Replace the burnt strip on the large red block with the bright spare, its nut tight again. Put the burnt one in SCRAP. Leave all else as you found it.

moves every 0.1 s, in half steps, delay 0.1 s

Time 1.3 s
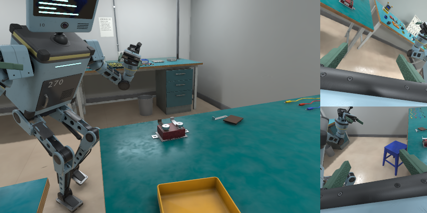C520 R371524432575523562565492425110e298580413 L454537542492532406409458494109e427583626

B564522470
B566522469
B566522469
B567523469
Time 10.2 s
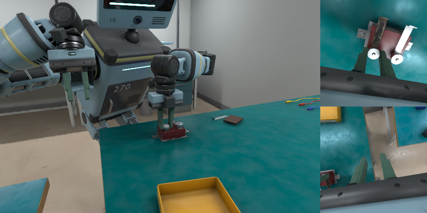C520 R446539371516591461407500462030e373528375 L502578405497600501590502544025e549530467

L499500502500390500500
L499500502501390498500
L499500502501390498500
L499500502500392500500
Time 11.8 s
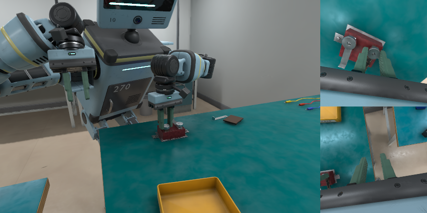C520 R446539371516591461407500462030e373528375 L502578405498600500420498440025e548533467

L500500500500390500500
L500500500500390500500
L500500500500390500500
L499500502500390500500
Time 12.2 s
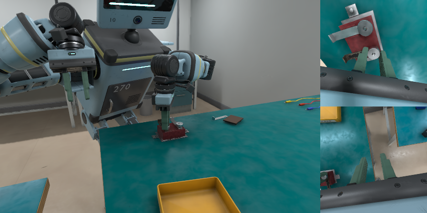C520 R446539371516591461407500462030e373528375 L502578405498600500491500400025e548535467

L499500502500398500500
L499500502502436501500
L499500502502478501500
hold
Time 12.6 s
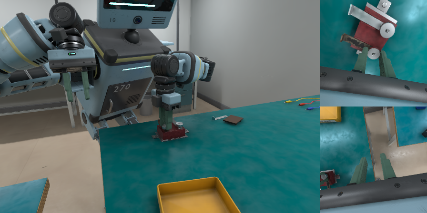C520 R446539371516591461407500462030e373528375 L502578405498600500556502417025e547536467

hold
L499500502500500500510
hold
hold
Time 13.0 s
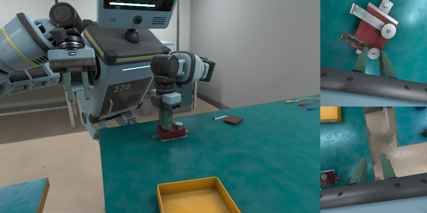C520 R446539371516591461407500462030e373528375 L502578405498600500558501418028e547536467

hold
L500502500502508501500
L500502500500548500500
L500500500500588500500
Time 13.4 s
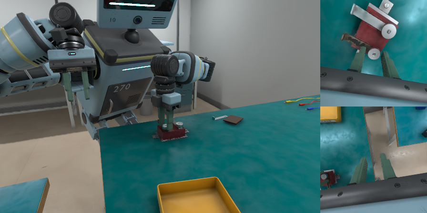C520 R446539371516591461407500462030e373528375 L502578406498600501556502417035e547536467

L501498498500606500500
L501500498500610500500
L500500500500608500500
L500500500500610500500
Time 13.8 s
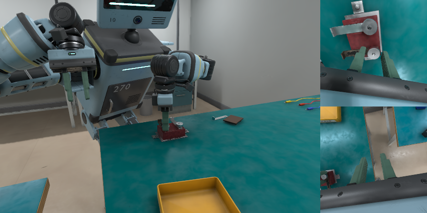C520 R446539371516591461407500462030e373528375 L502578405498600501485500401035e548534467

L500500500500610500500
L500500500500610500500
L500500500500610500500
L500500500500610500500
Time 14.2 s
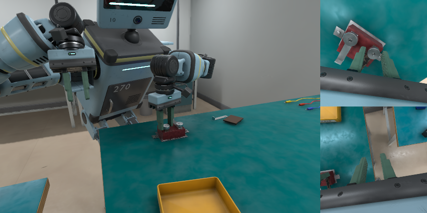C520 R446539371516591461407500462030e373528375 L502578405498600501417499444035e548533467

L500500500499610502500
L500500500499610502500
L502500501500608500500
L502500501500610500500
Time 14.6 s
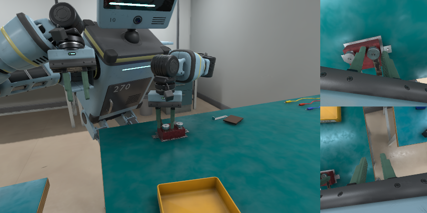C520 R446539371516591461407500462030e373528375 L502578406497600500403497524035e548532467

L500500500500610500500
L500500500500610500500
L500500500500610500500
L501500498500608500500
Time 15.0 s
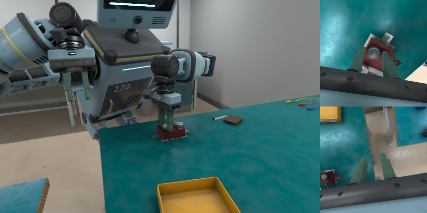C520 R446539371516591461407500462030e373528375 L502578406498600500452499588035e549531467

L500500500500608500500
L500500500500610500500
L500500500500610500500
L500502500500610500500
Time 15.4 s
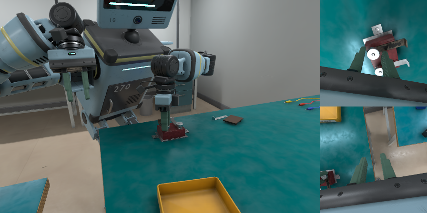C520 R446539371516591461407500462030e373528375 L502578406498600500533500595035e549530467

L500502500500610500500
L500500500500608500500
L500500500500608500500
L500500500500610500500
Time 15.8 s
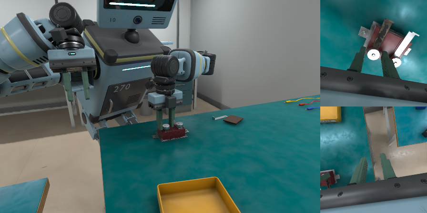C520 R446539371516591461407500462030e373528375 L502578406497600500592502540035e549529467

L500500500500610500500
L502500501500602500500
L502500501500564500500
L500500500
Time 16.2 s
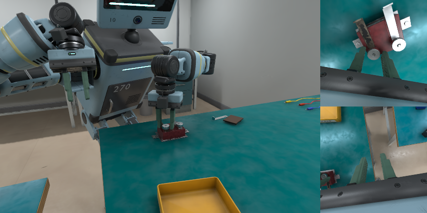C520 R446539371516591461407500462030e373528375 L502578406497600500592503461035e549529467

hold
L498500499501500498481
hold
L500500500500500500500
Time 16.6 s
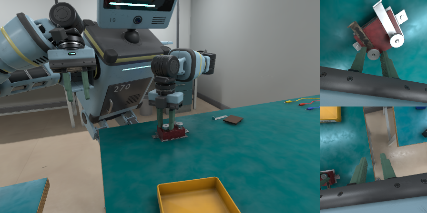C520 R446539371516591461407500462030e373528375 L502578406498600501588502452026e549529467

hold
L500500500500492500500
L500500500500454500500
L500500500500412500500
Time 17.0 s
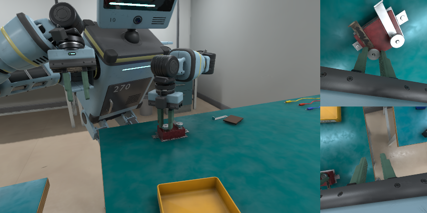C520 R446539371516591461407500462030e373528375 L502578406498600501591502458025e549529467

L500500500500394500500
L500500500500392500500
L500500500500390500500
L500500500500390500500
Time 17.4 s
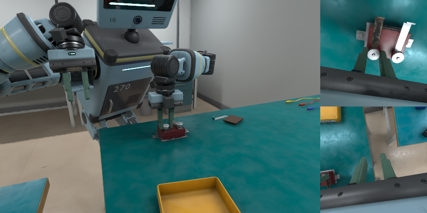C520 R446539371516591461407500462030e373528375 L502578406498600501594502535025e549529467

L500500500500390500500
L500500500500390500500
L502500501500390500500
L502500501500390500500
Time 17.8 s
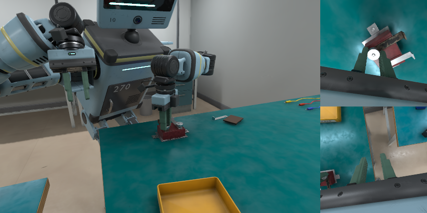C520 R446539371516591461407500462030e373528375 L502578405497600501537500593025e549530467

L502500501500390500500
L502500501500390500500
L502500501501390498500
L502500501501390498500
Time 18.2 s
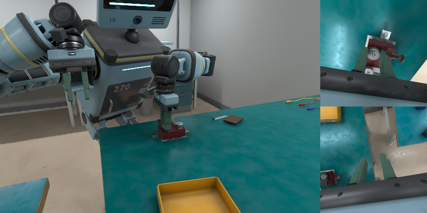C520 R446539371516591461407500462030e373528375 L502578405497600500456499590025e549530467

L502500501500390500500
L502500501500390500500
L502500501500390500500
L501500503500390500500
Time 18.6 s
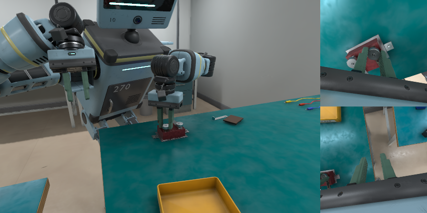C520 R446539371516591461407500462030e373528375 L502578405497600500404498528025e549531467

L501500503500390500500
L501500503500390500500
L499500502502390501500
L499500502502390501500
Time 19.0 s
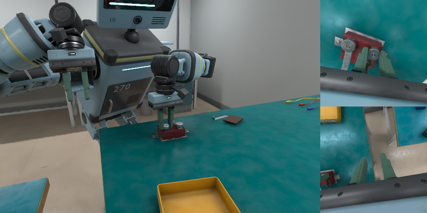C520 R446539371516591461407500462030e373528375 L502578405498600500415498448025e548532467

L499500502500390500500
L499500502500390500500
L499500502500390500500
L499500502500390500500
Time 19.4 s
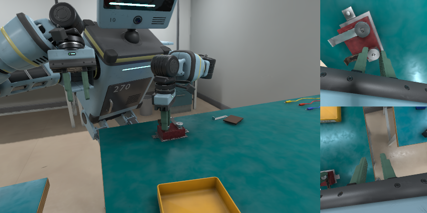C520 R446539371516591461407500462030e373528375 L502578405498600500482500402025e548533467

L499500502500392500500
L499500502500398500500
L500500500500436500500
L500500500500478500500
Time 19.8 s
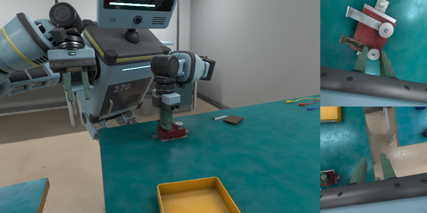C520 R446539371516591461407500462030e373528375 L502578405498600500555501416025e548535467

hold
hold
L500500500500500500510
hold
hold
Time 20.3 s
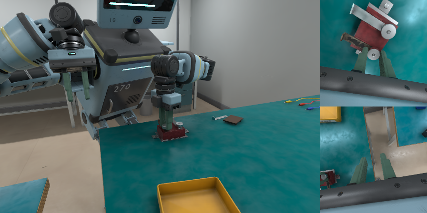C520 R446539371516591461407500462030e373528375 L502578405498600500558502419029e548535467

hold
L500500500500524500500
L500500500500568500500
L500500500500600500500
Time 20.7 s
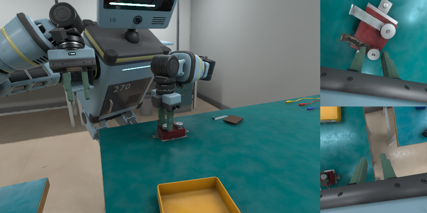C520 R446539371516591461407500462030e373528375 L502578405498600500552501415035e548535467

L500500500500610500500
L500500500500610500500
L500500500500610500500
L500500500500610500500
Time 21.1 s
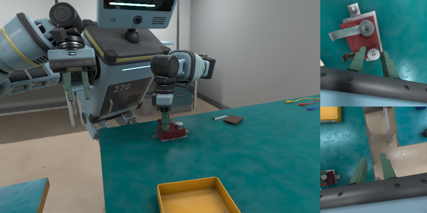C520 R446539371516591461407500462030e373528375 L502578405498600500476500403035e548533467

L500500500500610500500
L500500500500610500500
L500500500500608500500
L500500500500608500500
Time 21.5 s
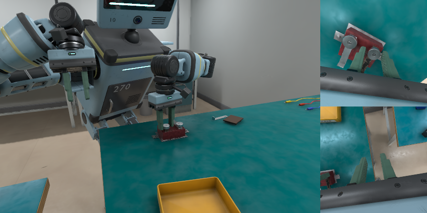C520 R446539371516591461407500462030e373528375 L502578405498600500412498453035e548532467

L500500500500610500500
L500500500500610500500
L500500500500610500500
L500500500500610500500
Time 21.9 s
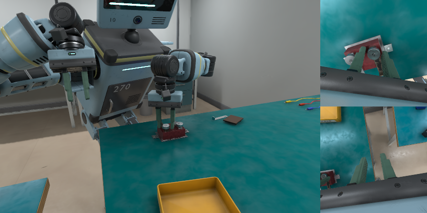C520 R446539371516591461407500462030e373528375 L502578405498600500406498533035e549531467

L500500500500610500500
L500500500500610500500
L500500500500610500500
L500500500500610500500
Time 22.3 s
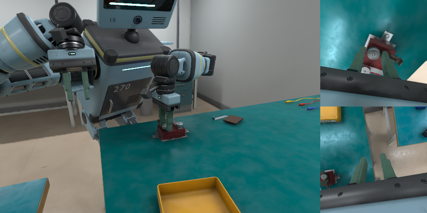C520 R446539371516591461407500462030e373528375 L502578406498600500461499592035e549530467

L500500500500610500500
L500500500500608500500
L500500500500608500500
L500500500500610500500
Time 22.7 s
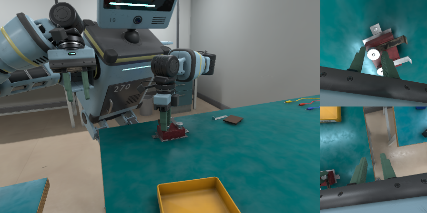C520 R446539371516591461407500462030e373528375 L502578406497600500542501591035e549529467

L500500500501610498500
L500500500501610498500
L500500500500610500500
L500500500500610500500
